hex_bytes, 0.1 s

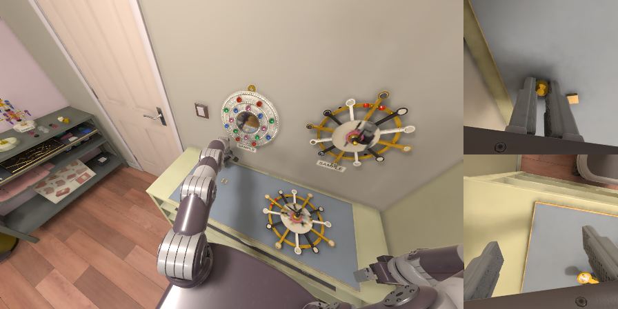R 498 694 77, 0 100 0, -100 0 7, 94. L -41 786 692, 2 99 14, -75 11 -66, 14. Base. Camera 1609, 0 71 71, 100 0 0

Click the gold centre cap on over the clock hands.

8008008008008008000157FD7F47C5800800800FFF800800800
